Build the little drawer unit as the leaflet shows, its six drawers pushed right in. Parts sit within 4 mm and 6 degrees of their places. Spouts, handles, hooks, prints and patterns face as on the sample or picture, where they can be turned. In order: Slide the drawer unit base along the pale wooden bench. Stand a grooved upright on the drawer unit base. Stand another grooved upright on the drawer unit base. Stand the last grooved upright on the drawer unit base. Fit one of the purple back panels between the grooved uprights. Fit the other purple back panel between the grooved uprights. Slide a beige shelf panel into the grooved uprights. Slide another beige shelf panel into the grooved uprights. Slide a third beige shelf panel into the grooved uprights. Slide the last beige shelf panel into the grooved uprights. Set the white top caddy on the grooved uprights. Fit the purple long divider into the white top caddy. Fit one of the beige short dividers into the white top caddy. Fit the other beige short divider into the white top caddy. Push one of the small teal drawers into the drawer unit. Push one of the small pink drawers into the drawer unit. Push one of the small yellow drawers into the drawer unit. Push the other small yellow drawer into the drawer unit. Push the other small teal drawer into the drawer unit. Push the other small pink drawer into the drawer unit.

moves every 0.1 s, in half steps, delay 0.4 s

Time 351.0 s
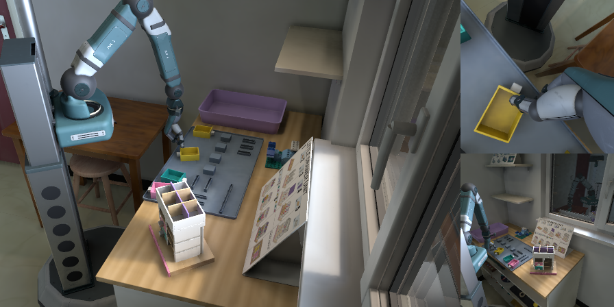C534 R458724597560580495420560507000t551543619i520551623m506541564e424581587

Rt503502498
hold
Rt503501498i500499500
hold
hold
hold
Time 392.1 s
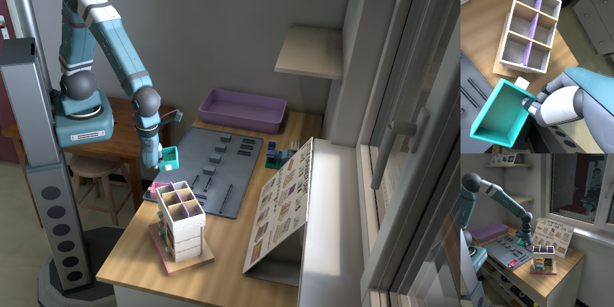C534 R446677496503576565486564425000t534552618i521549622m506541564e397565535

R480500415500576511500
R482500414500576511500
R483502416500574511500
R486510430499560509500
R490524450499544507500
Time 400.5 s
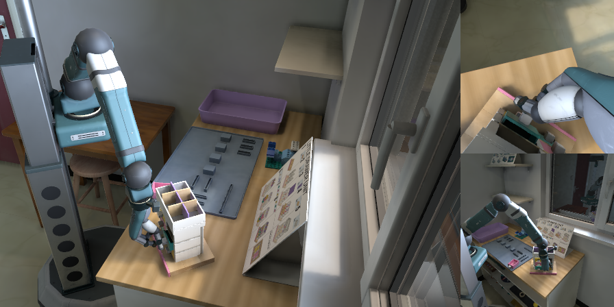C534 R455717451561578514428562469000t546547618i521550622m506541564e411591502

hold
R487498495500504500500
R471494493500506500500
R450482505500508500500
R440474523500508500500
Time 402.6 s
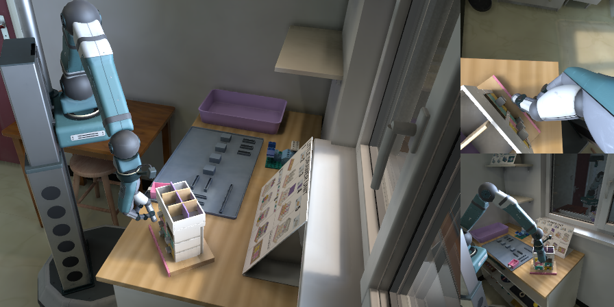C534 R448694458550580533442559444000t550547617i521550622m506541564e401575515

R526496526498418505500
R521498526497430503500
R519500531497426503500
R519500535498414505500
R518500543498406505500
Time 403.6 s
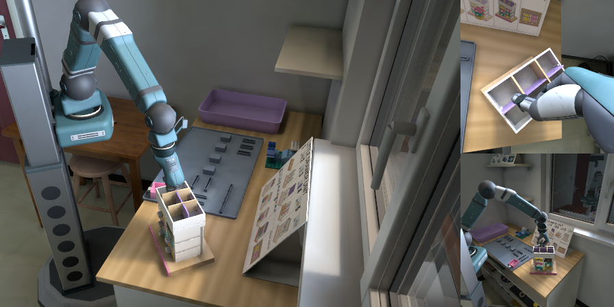C534 R459680473462583540557555439000t550547617i521550622m506541564e408574521

R494528559499404503500
R491540562499404503500
R487550564499402503500
R484556565499402503500
R477558566499402503500
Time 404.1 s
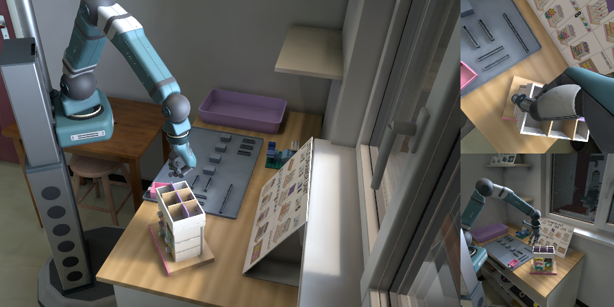C534 R460682485442581493581558505000t550547617i521550622m506541564e410572529

R475556565499404503500
R473556565499404503500
R469556567499404503500
R466558568499402503500
R464558569499402503500
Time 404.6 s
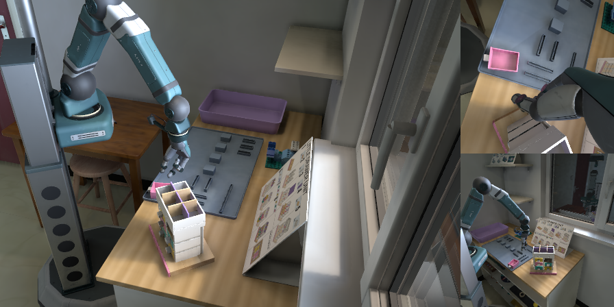C534 R457695500469580449546560566000t550547617i521550622m506541564e411570536

R464556569499402503500
R461554568501404502500
R462552565501408502500
R465546558501418502500
R475534543501440502500
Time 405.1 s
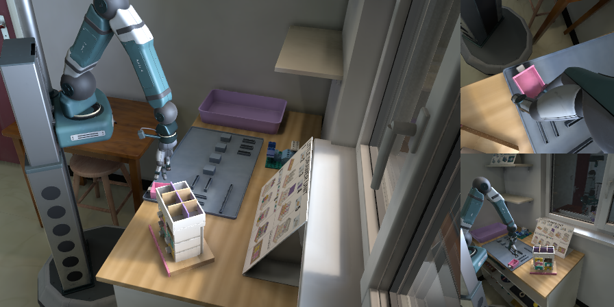C534 R450710518520579442476561576000t550547617i521550622m506541564e416571541

R485520526501462502500
R494510511500482500500
R497504503500494500500
hold
hold
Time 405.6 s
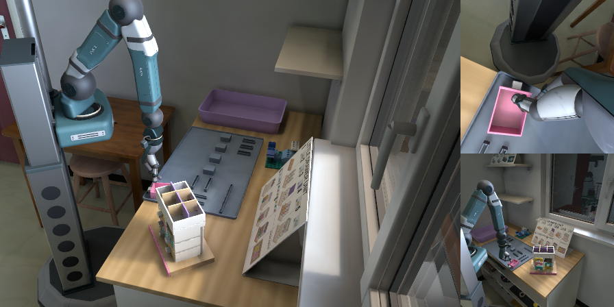C534 R443723535553580471430560538000t550547617i521550622m506541564e425576545

R502512499500502500500
R504524498500504500500
R504530498500504500500
R500528500
R500518500
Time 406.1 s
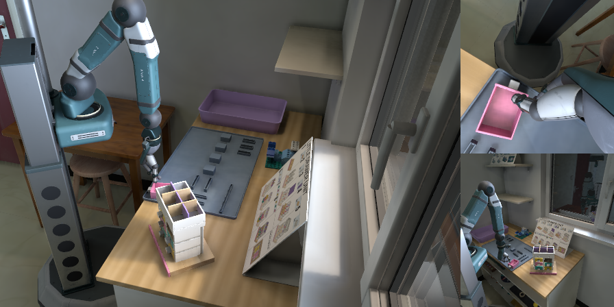C534 R442724537555580476427560532000t550547617i521550622m506541564e426577546

R500506500
hold
hold
Rt488506500
hold
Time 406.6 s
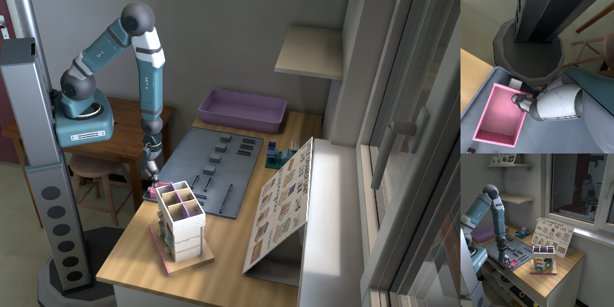C534 R442731536555580475427560533000t550547617i521550622m506541564e432583544

Rt489505500
Rt490502500
Rt489503500
Rt489503499
Rt489502500
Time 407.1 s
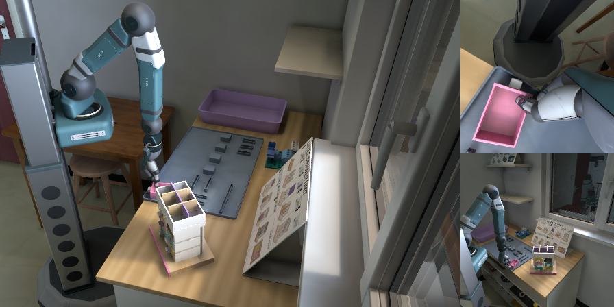C534 R442731536555580475427560534000t541551618i521550622m506541564e432583544

Rt489502501
Rt488501501
Rt489501501
hold
hold
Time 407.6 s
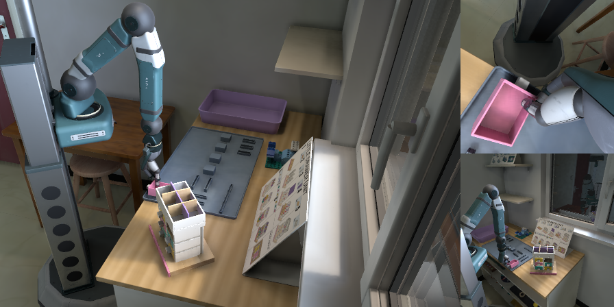C534 R442731536555580475427560534000t534552618i520551622m506541564e432583544

R500484500
R503466497500504500500
R509448481500526500500
R520438464501550502500
R530436447502572504500
R534440436500588504500
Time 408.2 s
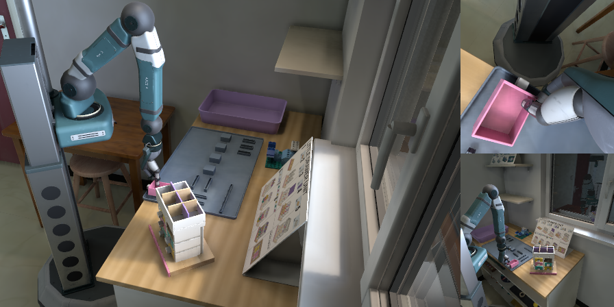C534 R442729536554580475427560534000t533552619i520551622m506541564e431582544

R536442431499594503500
R536442431499594503500
R534442432500594504500
R533442432498596505500
R530442431498596505500
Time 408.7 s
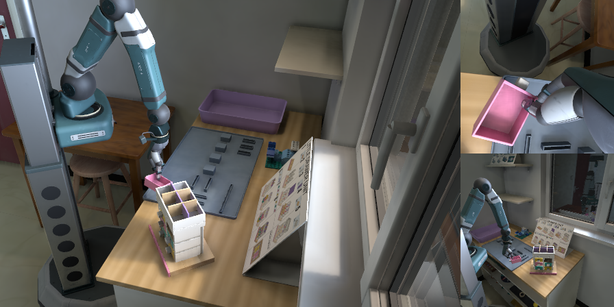C534 R447714525534581452451559565000t533552619i520551622m506541564e418572543

R526442433497594503500
R523442436497594503500
R520442438498594505500
R517444437498594505500
R517444437496594506500
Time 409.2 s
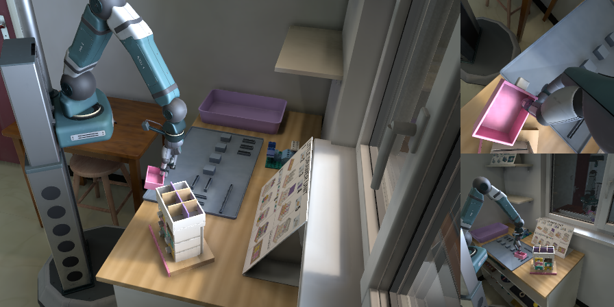C534 R454699506481581444516559579000t533552619i520551622m506541564e413571537

R512452441496588506500
R509462449496580506500
R505474455498570505500
R503482460498566505500
R497490456496576506500
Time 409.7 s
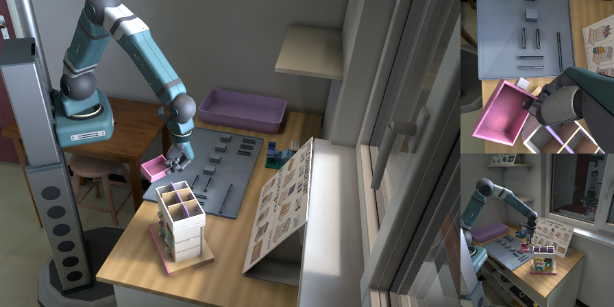C534 R457683490441577478568563538000t533552619i520551622m506541564e412573530

R495494450497586508500
R492498449495592509500
R488498451495594509500
R485498454496594510500
R481498458496594510500
